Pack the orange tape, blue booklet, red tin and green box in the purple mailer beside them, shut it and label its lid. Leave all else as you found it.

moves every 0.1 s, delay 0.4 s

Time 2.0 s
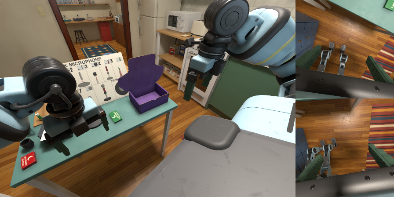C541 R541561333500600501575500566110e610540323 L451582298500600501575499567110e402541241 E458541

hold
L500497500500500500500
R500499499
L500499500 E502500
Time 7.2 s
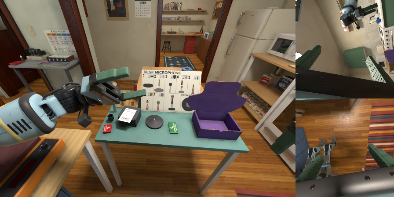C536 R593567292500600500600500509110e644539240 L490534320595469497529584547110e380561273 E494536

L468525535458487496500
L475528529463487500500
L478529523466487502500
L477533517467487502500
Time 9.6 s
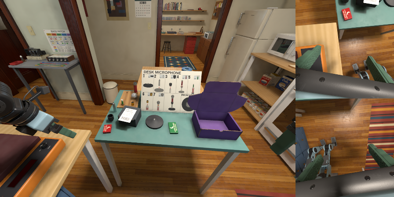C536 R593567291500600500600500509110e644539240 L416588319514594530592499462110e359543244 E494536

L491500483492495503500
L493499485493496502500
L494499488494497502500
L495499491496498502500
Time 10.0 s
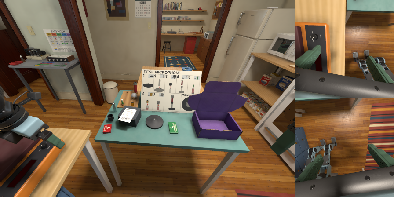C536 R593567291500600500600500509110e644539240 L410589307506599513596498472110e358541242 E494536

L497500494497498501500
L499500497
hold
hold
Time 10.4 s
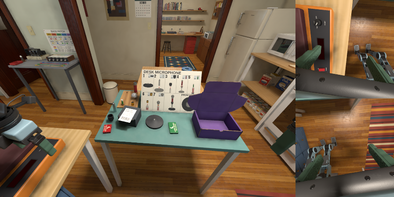C536 R593567291500600500600500509110e644539240 L407589301501600503598499478110e358540241 E494536

hold
hold
hold
R500501501500501501500
R500502501
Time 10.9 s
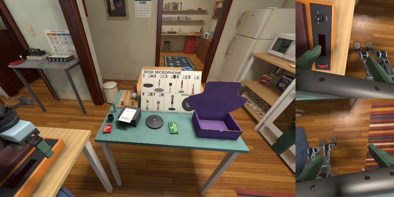C536 R593567291500600500600500509110e644539240 L406588299500600500598500480110e358540240 E494536

R500503502500501502500
R500503502500501502500
R500504502500501502500
R499504502499501502500
R499505503499502503500
R498505504500502503500
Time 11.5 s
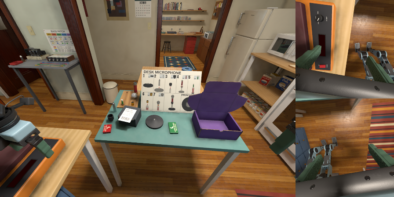C536 R593567292499600500600501508110e644540240 L406588299500600500598500480110e358540240 E494536

R497506505500501503500e501505500
R497506505500501503500e500502501 Le501497500
R496506505499501504500e500499500
R495505506500501504500e499494500
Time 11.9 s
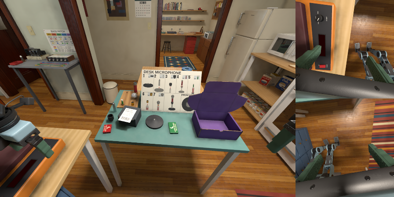C536 R593570293495600499600506505110e644543240 L406588299500600500598500480110e358540240 E494536

R493507507499501503500e499487499
R492506507500500503500
R492506508500500503500e496536520
R491506508500500503500e499513513 Le499503502
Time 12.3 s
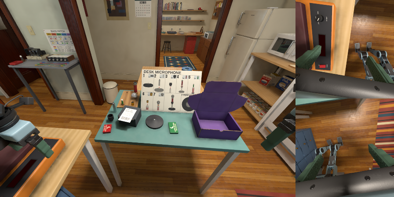C536 R592572295490600499599510504110e644543240 L406588299500600500598500480110e358539240 E494536

R489498510500500503500e498506514
R485497514502500504500 L500494501
R481517516498499504500
R478514519498498504500
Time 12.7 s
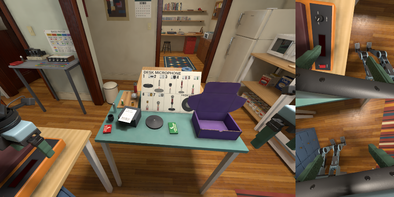C536 R589576298487599497599513504110e644540241 L406588299501600500598500480110e358539240 E494536

R476512520
R475512519499497503500
R476510518499497502500
R481506515500497500500
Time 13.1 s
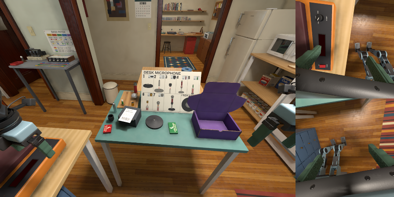C536 R587576300486599498599514504110e643541244 L406590300500600500598500480110e358540241 E494536

R488502510
R493500508501499498500
R494500507501499497500e495484511
R495500507501499496500e492519519 Le500503500
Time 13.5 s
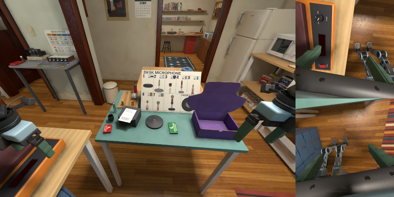C536 R580579306484599496598516507110e640542254 L406589300500600500598500480110e358540241 E494536

R495498508501499496500e492520518
R497500507500500496500e493514517 Le501499500
R498499507501500496500e495499510
R499496506502500496500e496489506
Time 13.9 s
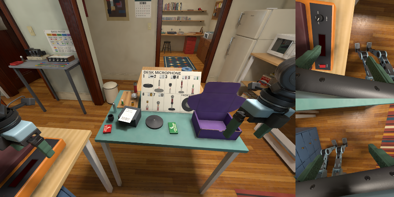C536 R575579310487599497599514510110e638539259 L406589300500600500598500480110e358540241 E494536

R499500505501500497500e497489504
R500498505501500497500e497488503
R501499504500500497500e497492504
R501500503500500497500e498494503
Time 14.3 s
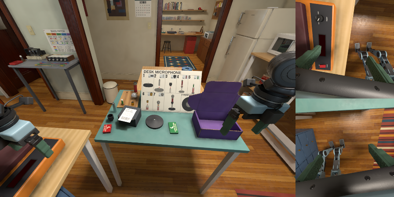C536 R574578312492600498599508511110e635542265 L406588299500600500598500480110e358539240 E494536

R501499503501500498500e499494501
R501497502501500498500e499492500
R501500501
hold
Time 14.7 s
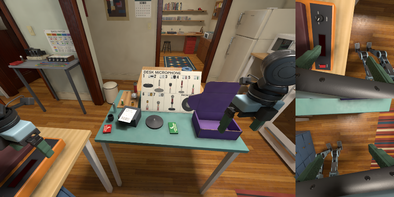C536 R574578315497600499599503511110e634538267 L406589299500600500598500480110e358540240 E494536

hold
hold
R500499500
hold
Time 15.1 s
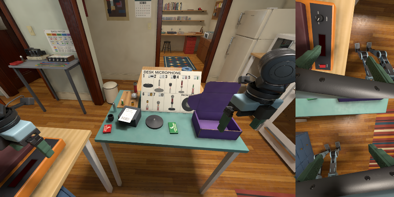C536 R574577316500600500599500511110e633536268 L406589300500600500598500480110e358540240 E494536

hold
R502500500
hold
hold
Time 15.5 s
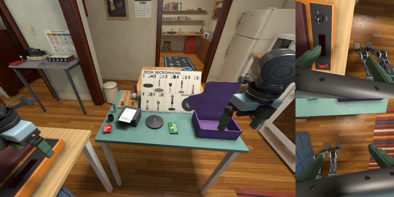C536 R575577316500600499599500511110e633536268 L406589300500600500598500480110e358540240 E494536

hold
hold
B500499501
B500497502
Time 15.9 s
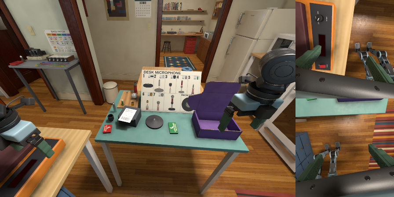C536 R575577316500600499599500511110e633536267 L406589300500600500598500480110e358540240 E494536

B499495502
R501500500 B499493503
B499491504
B498489505
B498488506
B498486507
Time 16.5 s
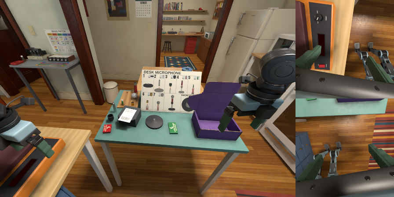C536 R575577316500600499599500511110e633536267 L406589299501600500598500480110e357540240 E494536

B498485507
B498483508
B497481509
B497480510
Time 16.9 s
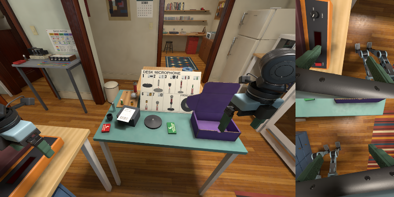C536 R575577316500600499599500511110e633536267 L406589300500600500598500480110e357540241 E494536

B497478511
B497477511
B497475512
B496474513
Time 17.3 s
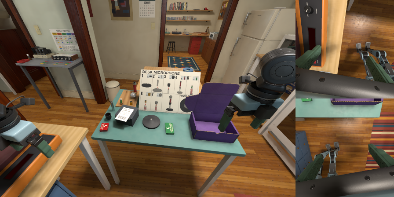C536 R575577316500600499599500511110e633536267 L406589299501600500598500480110e357540241 E494536

B496472514
B496471514
B496470514
B496469515
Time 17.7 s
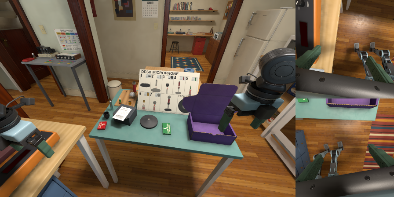C536 R575577316500600499599500511110e632536267 L406589300501600500598500480110e356540241 E494536

B496467516
B495466517
B495465517
B495464517
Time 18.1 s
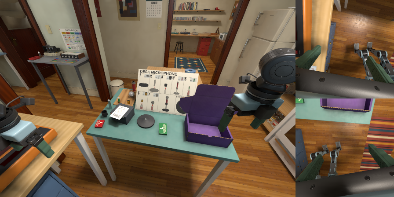C536 R575577316500600499599500511110e632536267 L406589300500600500598500480110e356540241 E494536

B495464517
B495463518
B495462519
B495461519
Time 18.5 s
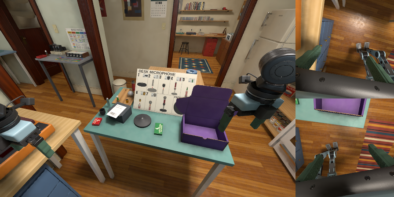C536 R575577316500600499599500511110e632536267 L406589300500600500598500480110e356540242 E494536

B495460519
B495460519
B495460520
B495459520
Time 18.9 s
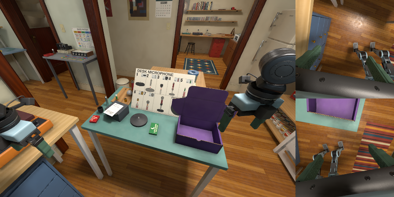C536 R575577316500600499599500511110e632536267 L406589300501600500598500480110e356540242 E494536

B495459520
B494459520
B494458520
B495458520
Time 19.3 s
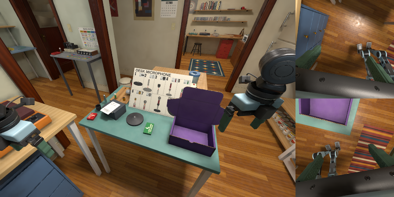C536 R575577316500600499599500511110e632536266 L406589300500600500598500480110e356540242 E494536

B495458520
B495458520
B494459520
B494459520
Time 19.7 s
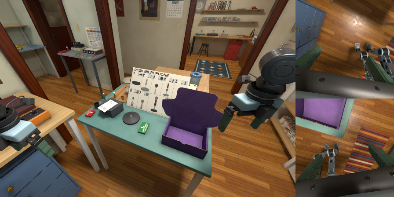C536 R575577316500600499599500511110e632536267 L406589300501600500598500480110e356540242 E494536

B495459520
B495459520
B495460520
B495460519
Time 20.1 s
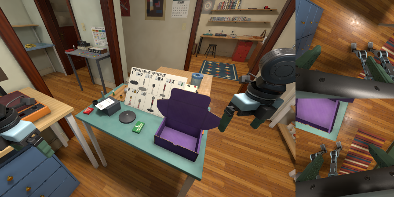C536 R575577316500600499599500511110e631536267 L406589299500600500598500480110e356540242 E494536

B495461519
B495462518
B495463518
B495463518
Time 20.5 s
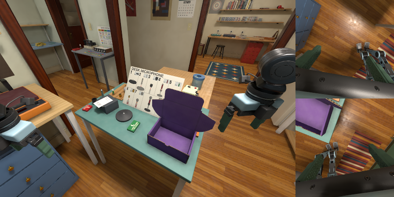C536 R575577316500600499599500511110e632536266 L406589299500600500598500480110e356540241 E494536

B495464518
B495465517
B495466516
B496467516
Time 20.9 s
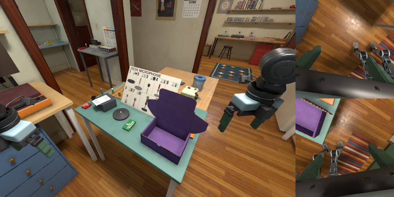C536 R575577316500600499599500511110e632536267 L406589299500600500598500480110e356540241 E494536

B496468515
B496470515
B496471514
B496472514
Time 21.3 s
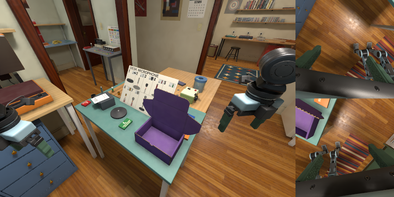C536 R575577316500600499599500511110e632536267 L406589300500600500598500480110e356540241 E494536

B496473513
B497475512
B497477511
B497478511
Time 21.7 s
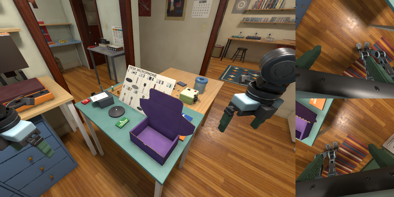C536 R575577316500600499599500511110e632536267 L406589300500600500598500480110e356540241 E494536

B497479510
B497481509
B497483508
B498484508
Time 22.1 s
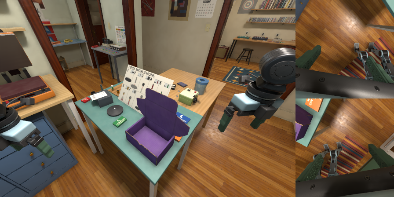C536 R575577316500600499599500511110e632536267 L406589299500600500598500480110e356540241 E494536

B498486507
B498488506
B498489505
B499491505
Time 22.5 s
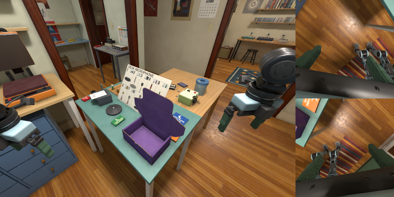C536 R575577316500600499599500511110e633536267 L406589300500600500598500480110e357540241 E494536

B499493504
B499495502
B500496501
hold
